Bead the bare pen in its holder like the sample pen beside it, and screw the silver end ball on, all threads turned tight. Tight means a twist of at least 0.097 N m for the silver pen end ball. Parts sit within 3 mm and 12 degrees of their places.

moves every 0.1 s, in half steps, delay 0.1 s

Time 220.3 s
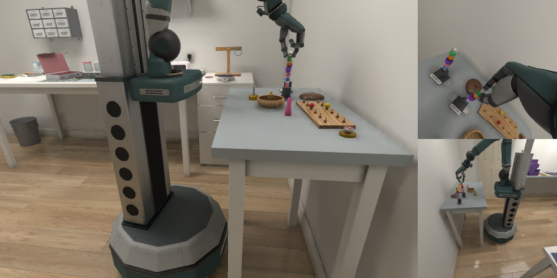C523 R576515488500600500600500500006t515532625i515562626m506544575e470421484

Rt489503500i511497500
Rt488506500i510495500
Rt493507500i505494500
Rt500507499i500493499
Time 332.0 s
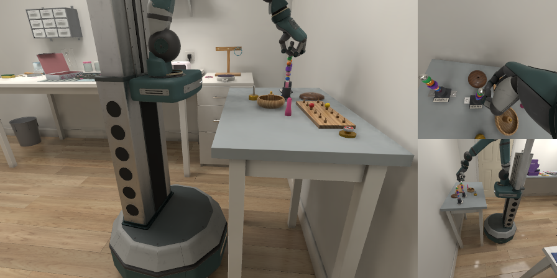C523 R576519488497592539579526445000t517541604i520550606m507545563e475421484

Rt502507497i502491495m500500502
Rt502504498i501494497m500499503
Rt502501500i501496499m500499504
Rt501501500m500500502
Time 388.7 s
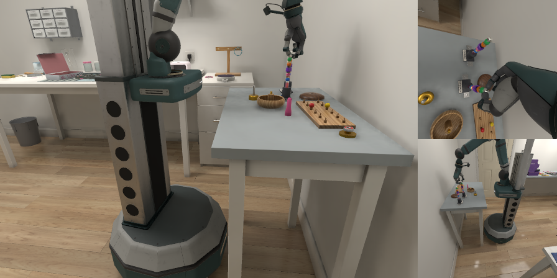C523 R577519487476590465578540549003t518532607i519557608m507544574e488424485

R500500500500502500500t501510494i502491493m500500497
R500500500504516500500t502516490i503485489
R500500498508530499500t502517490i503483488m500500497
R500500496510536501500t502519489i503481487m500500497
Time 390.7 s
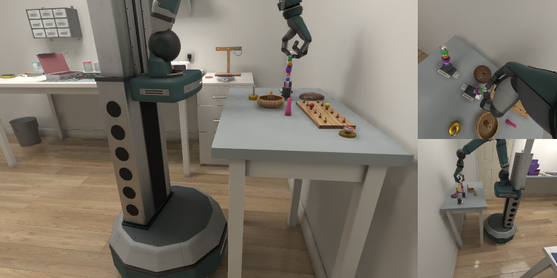C523 R576519488466593513591536482001t515534606i518557609m507545563e486424484

Rt499497500i500503500
Rt499494500i500505500
Rt500489500i499513499m500499505
Rt502493500i499510499m500498507
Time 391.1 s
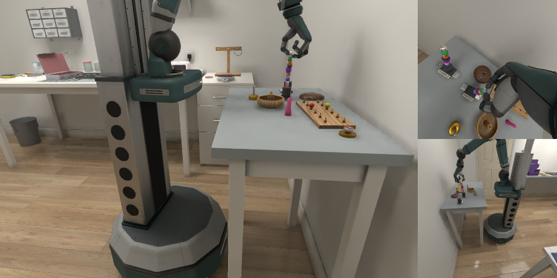C523 R576519488466593513591536482008t514530606i518561609m507545563e486424484

Ri499506499m500498507
R500498500t502500500m500500506
R502486500m499501504
R502468500t501500500m499501503
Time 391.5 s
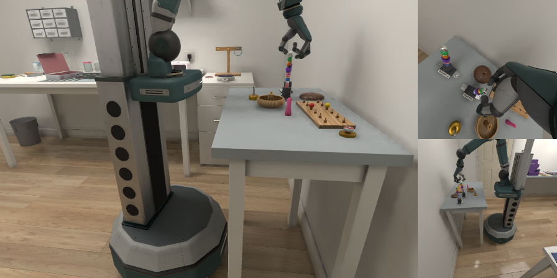C523 R576519488466593513591536482016t516524606i517569608m507543572e486424484

R502442502500498498500
R500422502500496496500m500500501
R488428501497490488500
R476444501494484479500
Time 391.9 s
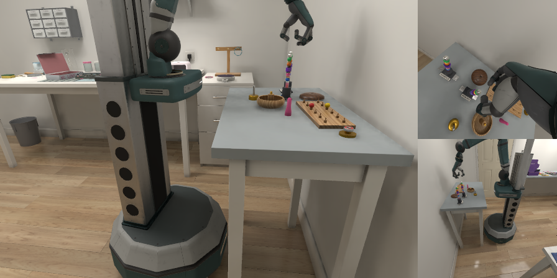C523 R576506488468594512593534483017t517524606i517569608m506543574e481423484

R464458502493484471500
R458468501494486466500
R456472501494488464500
R456472501494492464500
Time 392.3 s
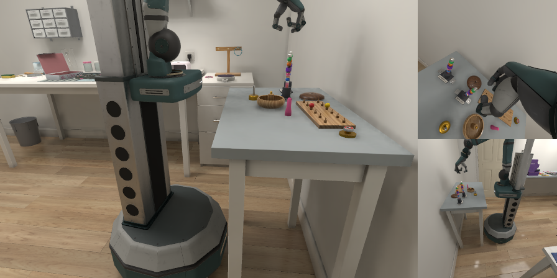C523 R569497488489599505599511493017t517524606i517569608m506543574e463420484

R460474500496494468500
R476484501498496480500
hold
R502500500500500500500
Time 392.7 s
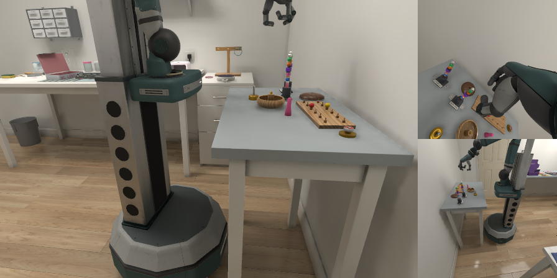C523 R563493488508600502600492497017t517524606i517569608m506543574e445422484

R500500500
hold
hold
hold
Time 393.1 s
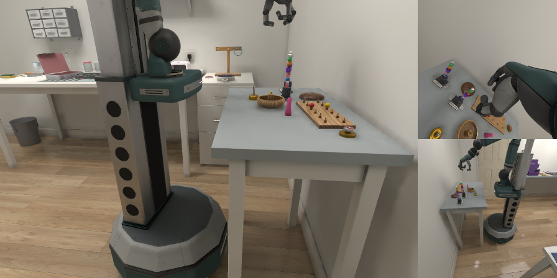C523 R564493488508600502600492497017t517524606i517569608m506543574e445422484

hold
hold
hold
hold
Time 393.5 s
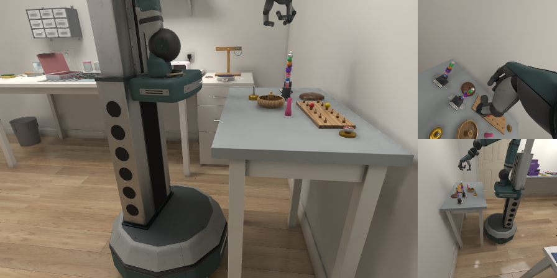C523 R564493488508600502600492497017t517524606i517569608m506543574e445422484

hold
hold
hold
hold
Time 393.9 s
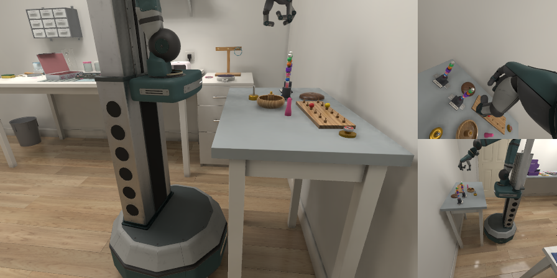C523 R564493488508600502600492497017t517524606i517569608m506543574e445422484

done
